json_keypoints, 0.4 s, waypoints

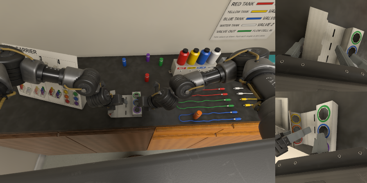R 433 -44 50, 37 53 -76, 14 -84 -52, 0. L 459 64 31, 32 -26 -91, -7 -97 25, 87. Base. Head -7 56. Camera 118 -7 643, 55 -7 -83, -12 -99 0
{"right": {"points": [389.1, -108.1, 141.8, 431.8, -35.7, 55.5, 434.6, -52.6, 45.1]}, "left": {"points": [420.4, 95.3, 140.5, 455.1, 12.4, 44.6, 462.9, 115.6, 17.9]}, "base": [0.0, 0.0, 0.000], "head": [-0.121, 0.979]}

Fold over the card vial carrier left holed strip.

{"right": {"points": [390.5, -106.9, 131.3, 432.1, -36.7, 42.7, 434.7, -53.8, 32.6]}, "left": {"points": [420.9, 83.8, 158.0, 455.3, 1.2, 62.1, 463.2, 103.0, 35.4]}}
